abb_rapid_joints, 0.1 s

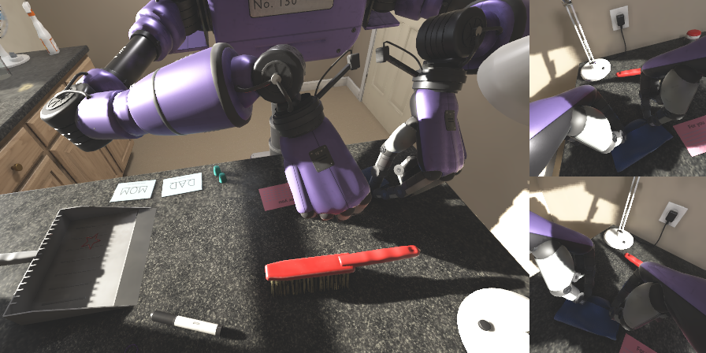R joints 81 28 -72 107 67 -81 73, 697 4 935, -30 27 -91, 95 18 -26, 0, tips 27 70 216, 29 93 217, 11 79 110, -18 75 98, -39 73 89. L joints 84 40 -76 120 64 -84 97, 675 107 936, -19 -36 -91, -95 -19 27, 0, tips 27 -69 216, 29 -93 218, 12 -78 111, -17 -73 99, -38 -73 90. Torso joints 395. Camera 1068 -201 1423, -71 5 -70, 14 99 -7
T_ROB_R: MoveAbsJ [81.5,27.6,-72.2,106.7,67.2,-80.6,73.0], vmax, fine, tool0;
T_ROB_R: g_MoveTo 0.0;
T_ROB_R: Set_thumb [27.2,69.8,215.6];
T_ROB_R: Set_index [29.2,92.9,217.3];
T_ROB_R: Set_middle [11.4,79.3,109.5];
T_ROB_R: Set_ring [-18.0,74.9,98.1];
T_ROB_R: Set_little [-38.8,73.2,89.2];
T_ROB_L: MoveAbsJ [84.1,40.3,-75.8,120.1,64.0,-84.3,97.2], vmax, fine, tool0;
T_ROB_L: g_MoveTo 0.0;
T_ROB_L: Set_thumb [26.7,-69.2,216.4];
T_ROB_L: Set_index [29.3,-92.7,217.8];
T_ROB_L: Set_middle [11.6,-78.1,110.9];
T_ROB_L: Set_ring [-17.2,-73.0,99.1];
T_ROB_L: Set_little [-38.4,-72.9,89.7];
Set_torso [394.9];

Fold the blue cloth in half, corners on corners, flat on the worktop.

T_ROB_R: Set_thumb [27.1,71.8,214.9];
T_ROB_R: Set_index [29.2,92.3,217.1];
T_ROB_R: Set_middle [11.3,79.2,109.3];
T_ROB_R: Set_ring [-18.4,75.4,97.6];
T_ROB_R: Set_little [-37.7,73.7,89.1];
T_ROB_L: Set_thumb [26.8,-71.6,215.5];
T_ROB_L: Set_index [29.2,-91.5,217.1];
T_ROB_L: Set_middle [11.6,-78.9,110.1];
T_ROB_L: Set_ring [-18.2,-76.0,97.1];
T_ROB_L: Set_little [-37.8,-73.7,89.3];
